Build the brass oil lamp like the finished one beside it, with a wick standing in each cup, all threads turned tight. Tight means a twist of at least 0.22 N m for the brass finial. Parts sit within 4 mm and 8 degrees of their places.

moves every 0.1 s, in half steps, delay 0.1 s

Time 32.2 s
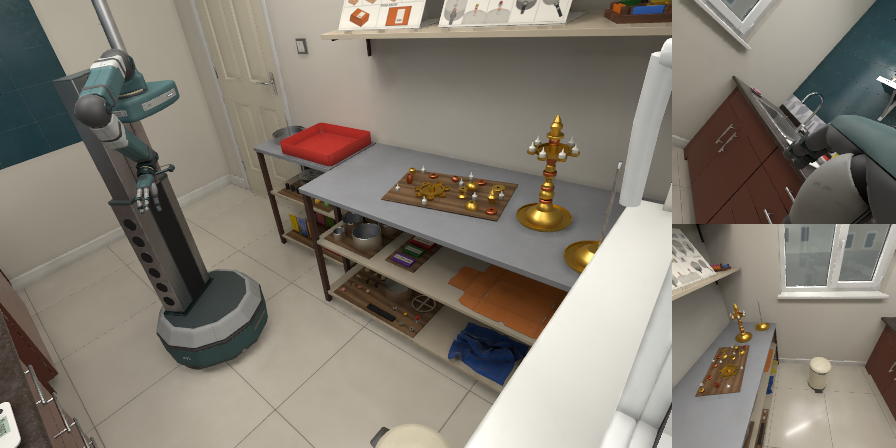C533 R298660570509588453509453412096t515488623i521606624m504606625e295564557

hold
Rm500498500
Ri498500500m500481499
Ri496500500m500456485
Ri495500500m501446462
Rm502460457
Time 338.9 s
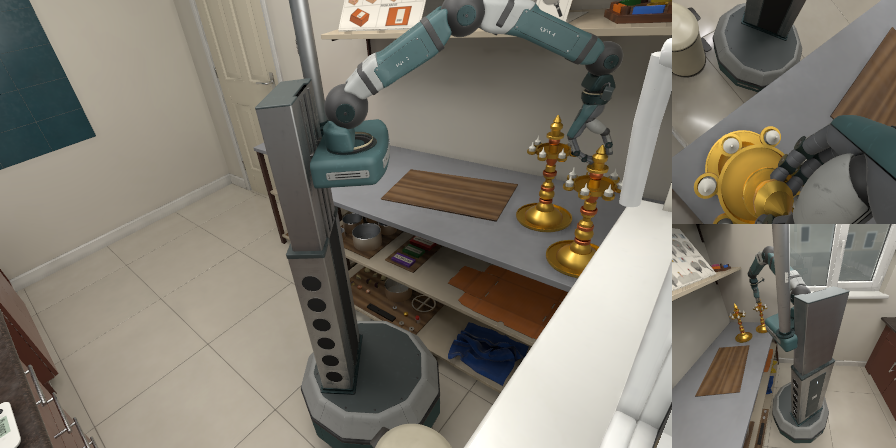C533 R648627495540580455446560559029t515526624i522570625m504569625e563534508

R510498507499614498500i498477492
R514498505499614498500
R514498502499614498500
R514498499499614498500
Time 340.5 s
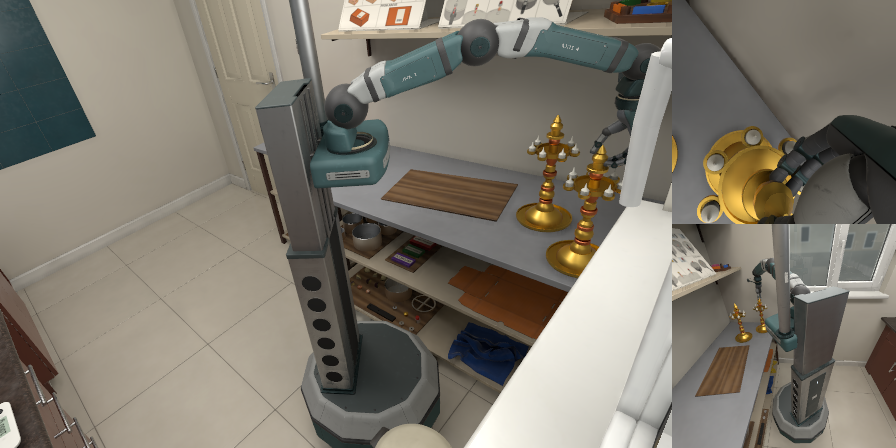C533 R649627494456580541558560445028t512525624i522568625m504569625e568546500

R494496492500562500500
R494496495500556500500t510533487
R495496496500546500500
R496496495501536502500
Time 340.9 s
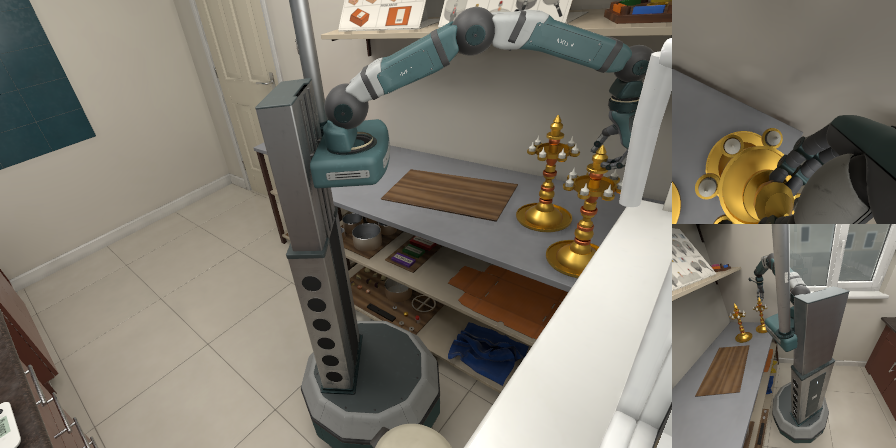C533 R649627494477580555532560427028t512526624i522568625m504569625e565540499

R498498497501528502500
R497498500500518500500
R499496498t512533487
hold
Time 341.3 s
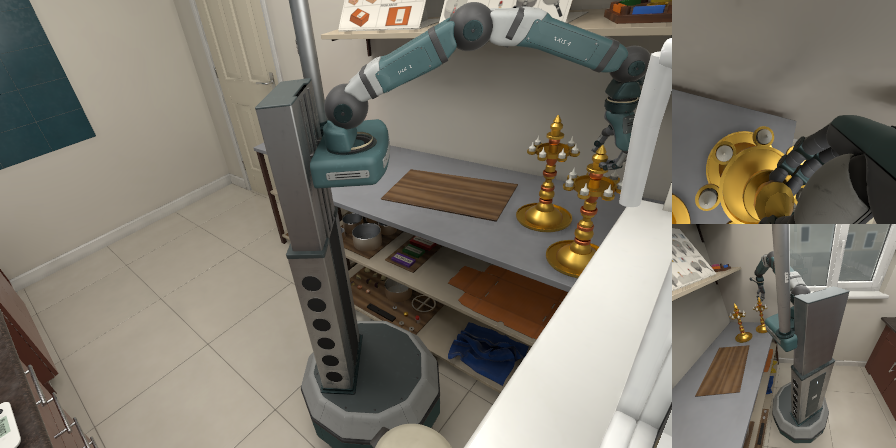C533 R649627494484580558522560423028t512526624i523568625m504569625e564539499

hold
Rt507517496i498488497m500493498
Rt499500500i500499500m500499500
Rt500498500i500502500m500502500
Rt501496500i500504500m500504500
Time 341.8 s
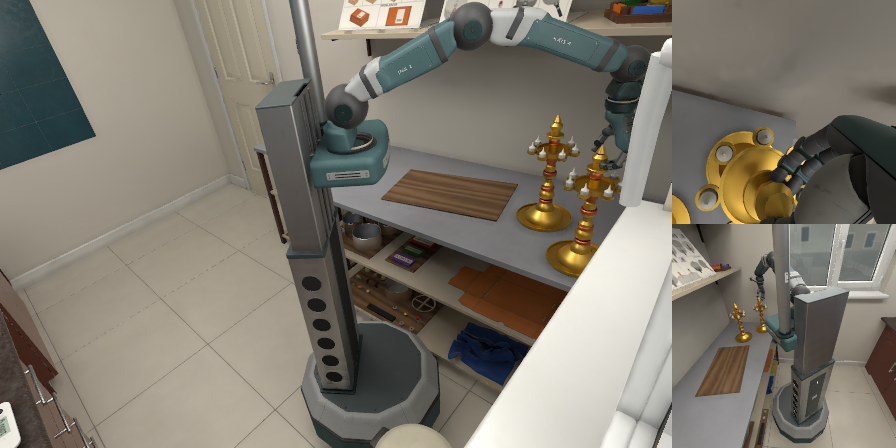C533 R649627493484580558522560423032t510523624i523570626m504571625e565539499

Rt502490500i500510500m500510500
Rt503489500i499511500m500511500
Rt503493500i499505500m500505500
Rt502498500
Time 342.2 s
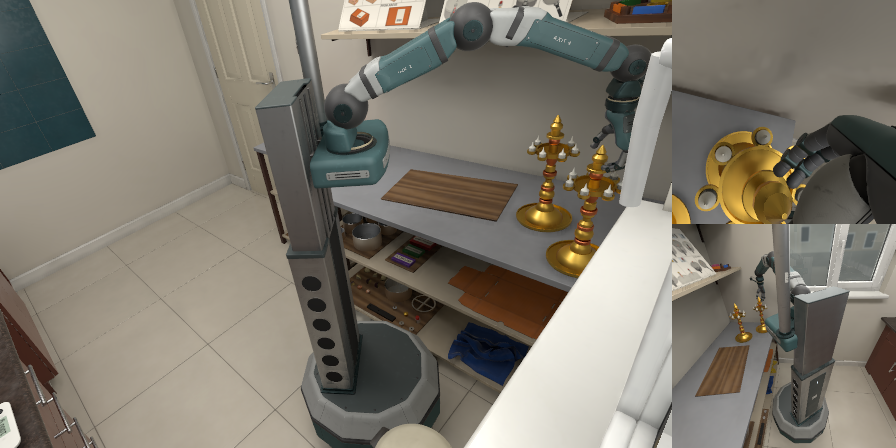C533 R649627493484580558522560423053t514513624i522581626m504581625e565539499

Rt501501500m500498500
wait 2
Rt500505501i499495500m500495500
Rm500495500
Rt500505500i500494500m500495500
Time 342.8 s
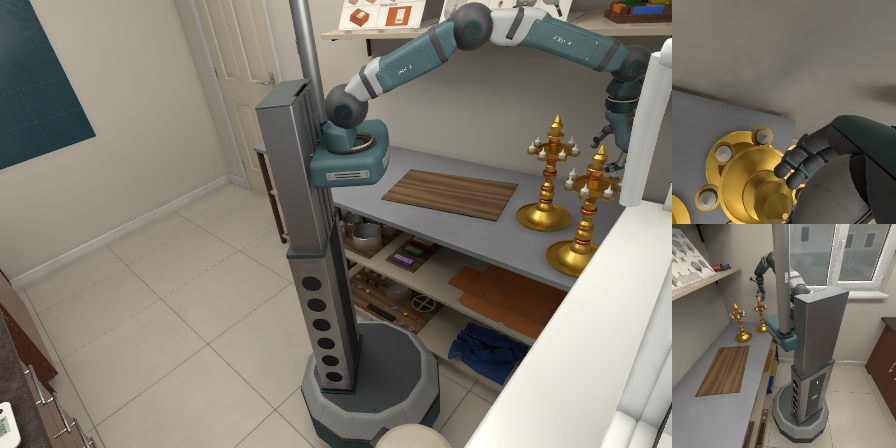C533 R649627493484580558522560423044t515517625i521576626m504576625e565539499

Rt500505500i500494500m500495500
Rt500505500i500494500m500495500
Rt500505500i500494500m500495500
Rt500505500i500499500m500499500
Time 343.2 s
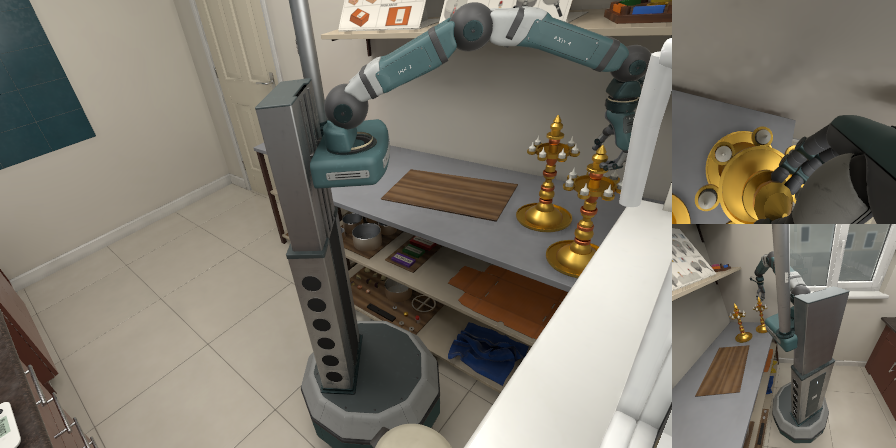C533 R649627493484580558522560423033t515523625i521571626m504571626e565539499

Rt500502499i500497499m500499499
Rt501514496i500489497m500495498
Rt502526492i499480494m500490497
Rt504534487i499475491m501487495
Ri499476492m501488496
Ri499476492m501488496
hold
R500498500
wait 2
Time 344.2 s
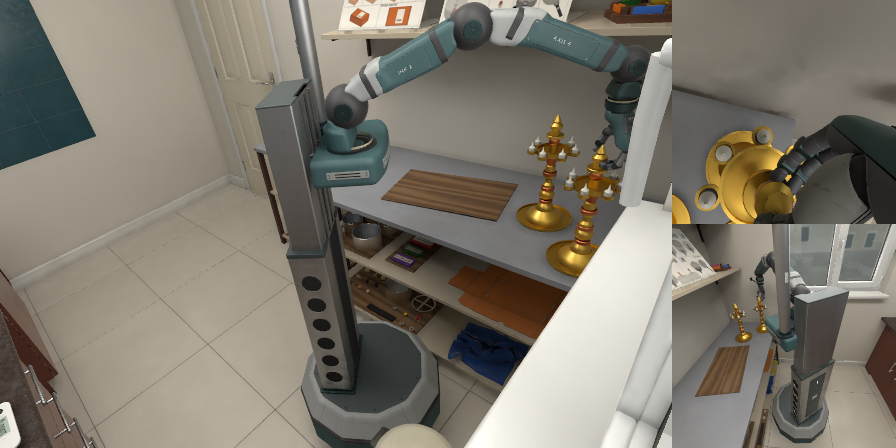C533 R649627494484580558522560423028t516526624i523569625m504570625e565539499

hold
hold
R500496500
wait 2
R497496500500524500500
R494496499500548500500
R493498498500552500500
R492498499501548502500
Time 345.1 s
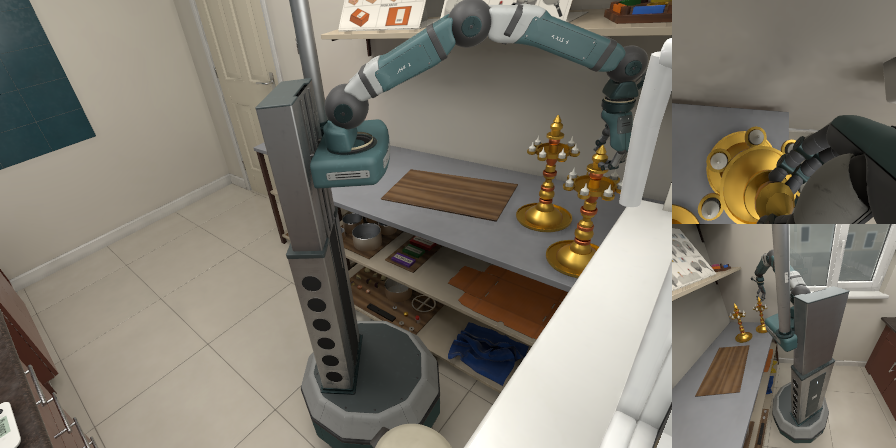C533 R649627494500580560501560420028t511526624i523568626m505571625e563536500

R492498499501540502500
R492496499501534502500t511532488m500485496
R492496499501526502500
R493496498501520502500
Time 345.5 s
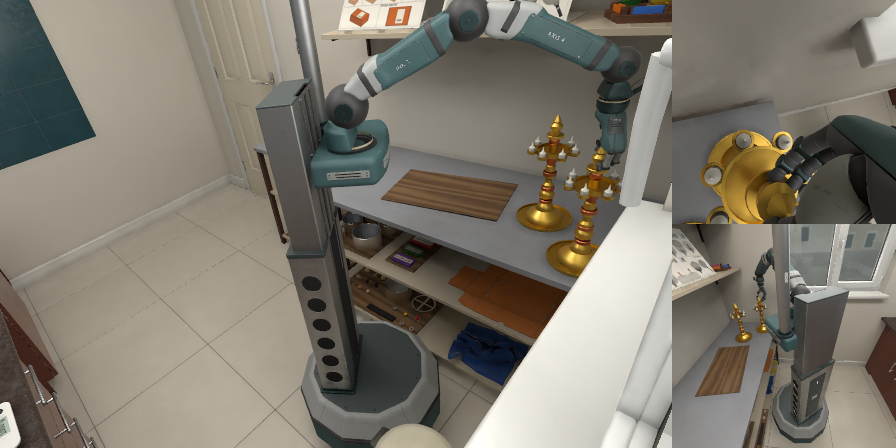C533 R649627494515580558481560422028t509527623i524568626m504571625e562534500

Rt514532488i496476491m500485495
hold
Rt515532487
hold
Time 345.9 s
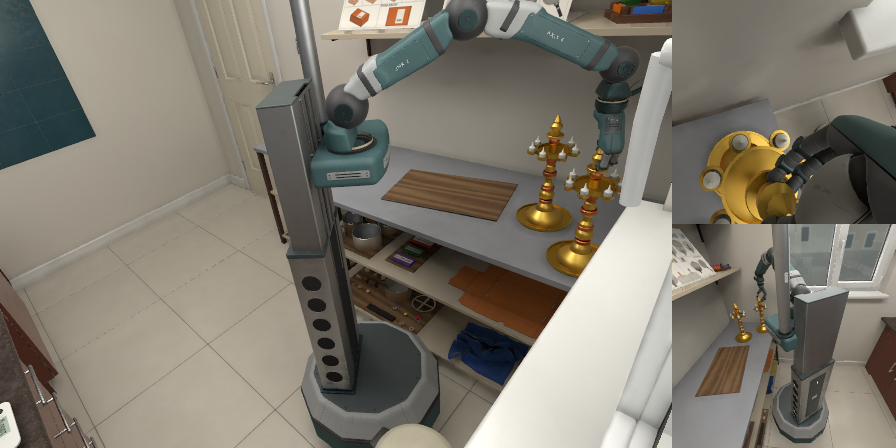C533 R649627493517580558478560423028t510526624i524567626m504571625e562533500

R497498500500500500500
Rt514533487
hold
hold
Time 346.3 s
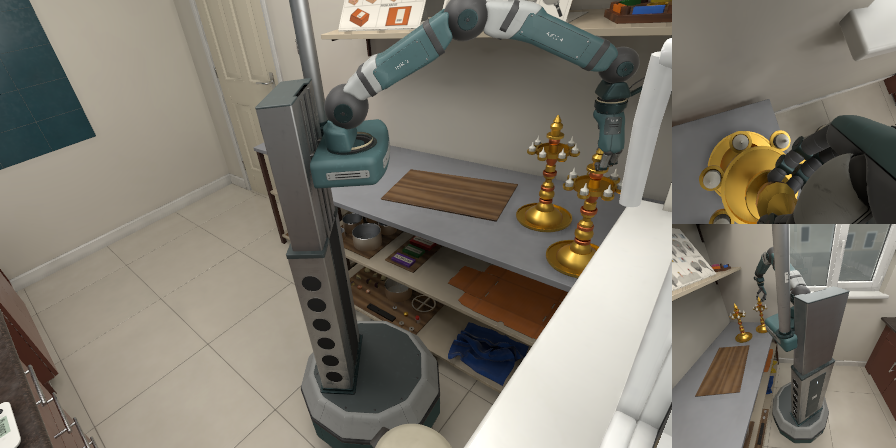C533 R649627493517580558479560423027t514526624i524567625m504570625e562533500

Rt510528490i496479492m501488496
Rt501511497i498492498m500495499
Rt492490502i501503500m500502500
Rt491486503i502506501m500504501
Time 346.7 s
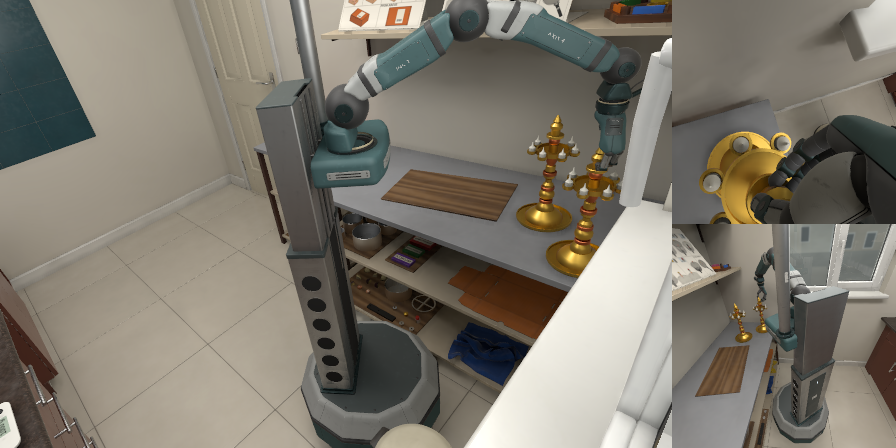C533 R649627493517580558478560423018t525535622i523566625m503570625e562534500

Rt491486502i502507500m501506500
Rt491483500i500512500m501512500
Rt495488500i499512500
Rt498494500i498506500m500503500
